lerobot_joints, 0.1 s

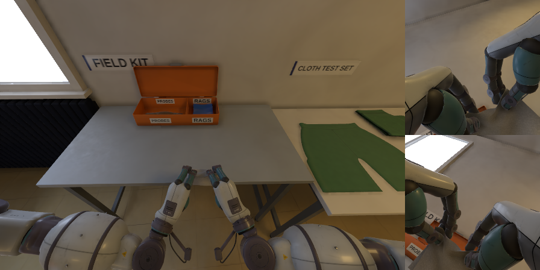R joints 52 55 -90 137 -78 -67 100, 475 -36 952, 86 31 -41, 36 19 91, 0, tips 23 50 152, 30 70 154, 6 69 154. L joints 69 52 -111 136 -79 -82 103, 475 42 950, 89 -29 -36, -33 17 -93, 0, tips 22 -52 150, 29 -71 153, 6 -70 153. Torso joints 481. Base. Head 0 45. Camera 196 0 1447, 71 0 -71, 0 -100 0
{"right_j1.pos": 51.8, "right_j2.pos": 54.5, "right_j3.pos": -90.3, "right_j4.pos": 137.3, "right_j5.pos": -77.8, "right_j6.pos": -67.2, "right_j7.pos": 99.6, "right_grip.pos": 0, "right_thumb_x.pos": 22.7, "right_thumb_y.pos": 50.1, "right_thumb_z.pos": 151.8, "right_index_x.pos": 30.0, "right_index_y.pos": 70.1, "right_index_z.pos": 154.4, "right_middle_x.pos": 5.6, "right_middle_y.pos": 68.6, "right_middle_z.pos": 153.6, "left_j1.pos": 69.1, "left_j2.pos": 51.8, "left_j3.pos": -110.9, "left_j4.pos": 135.8, "left_j5.pos": -78.6, "left_j6.pos": -81.6, "left_j7.pos": 103.1, "left_grip.pos": 0, "left_thumb_x.pos": 22.3, "left_thumb_y.pos": -51.8, "left_thumb_z.pos": 150.5, "left_index_x.pos": 28.9, "left_index_y.pos": -71.4, "left_index_z.pos": 153.5, "left_middle_x.pos": 6.2, "left_middle_y.pos": -70.0, "left_middle_z.pos": 152.8, "t1.pos": 481.2, "forward.pos": 0.0, "left.pos": 0.0, "turn_left.pos": 0.0, "pan.pos": 0.1, "tilt.pos": 45.1}

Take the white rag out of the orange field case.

{"right_j1.pos": 52.0, "right_j2.pos": 54.3, "right_j3.pos": -91.3, "right_j4.pos": 136.6, "right_j5.pos": -78.6, "right_j6.pos": -67.7, "right_j7.pos": 100.3, "right_grip.pos": 0, "right_thumb_x.pos": 24.4, "right_thumb_y.pos": 67.9, "right_thumb_z.pos": 144.8, "right_index_x.pos": 29.3, "right_index_y.pos": 55.1, "right_index_z.pos": 148.4, "right_middle_x.pos": 6.1, "right_middle_y.pos": 62.1, "right_middle_z.pos": 150.6, "left_j1.pos": 68.9, "left_j2.pos": 51.4, "left_j3.pos": -111.6, "left_j4.pos": 135.0, "left_j5.pos": -79.2, "left_j6.pos": -82.1, "left_j7.pos": 103.7, "left_grip.pos": 0, "left_thumb_x.pos": 23.3, "left_thumb_y.pos": -65.6, "left_thumb_z.pos": 145.0, "left_index_x.pos": 29.4, "left_index_y.pos": -59.8, "left_index_z.pos": 149.2, "left_middle_x.pos": 5.8, "left_middle_y.pos": -66.5, "left_middle_z.pos": 150.9, "t1.pos": 482.3, "forward.pos": 0.0, "left.pos": 0.2, "turn_left.pos": 0.0, "pan.pos": 0.1, "tilt.pos": 45.0}
